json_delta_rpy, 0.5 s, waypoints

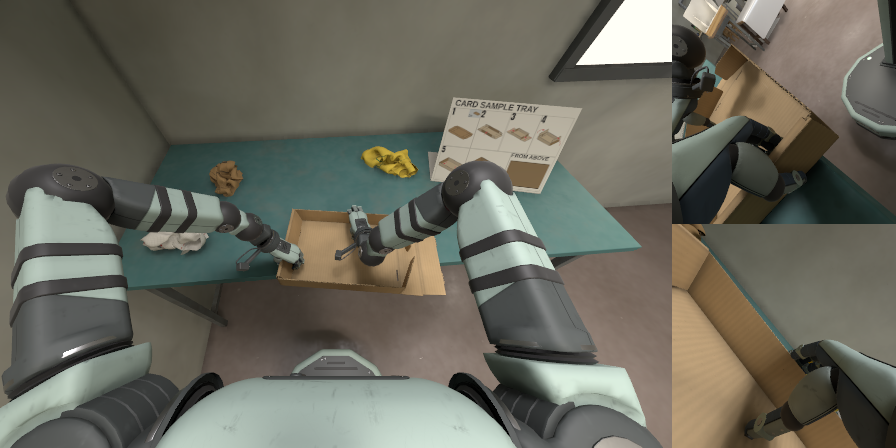R 564 -52 836, 47 8 -88, 87 12 48, 77, tips 13 -6 104, 18 83 105, 3 84 106, -11 84 102. L 419 148 819, 2 14 -99, 8 99 14, 21, tips 12 -21 104, 16 -54 104, 3 -56 104, -10 -56 103. Base. Head 0 55. Camera 123 3 1466, 57 0 -82, 0 -100 0

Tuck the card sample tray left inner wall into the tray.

{"right": {"position": {"x": -6.9, "y": -1.3, "z": -18.2}, "rotation": {"roll": -1.1, "pitch": -0.8, "yaw": 1.0}, "grip": 0.77, "thumb": {"thumb_x": -5.0, "thumb_y": 9.0, "thumb_z": 1.0}, "index": {"index_x": 0.3, "index_y": -21.9, "index_z": 2.4}, "middle": {"middle_x": 0.1, "middle_y": 0.2, "middle_z": 0.0}, "ring": {"ring_x": 0.0, "ring_y": 0.1, "ring_z": 0.0}}, "left": {"position": {"x": 0.5, "y": -1.0, "z": -1.6}, "rotation": {"roll": -2.7, "pitch": 0.1, "yaw": 0.2}, "grip": 0.00, "thumb": {"thumb_x": 6.0, "thumb_y": -40.0, "thumb_z": -21.0}, "index": {"index_x": 1.0, "index_y": 20.7, "index_z": -8.7}, "middle": {"middle_x": 1.2, "middle_y": 10.9, "middle_z": -4.3}, "ring": {"ring_x": 0.0, "ring_y": 2.9, "ring_z": 0.0}}, "base": {"forward": 0.0, "left": -0.2, "turn_left": 0.0}}
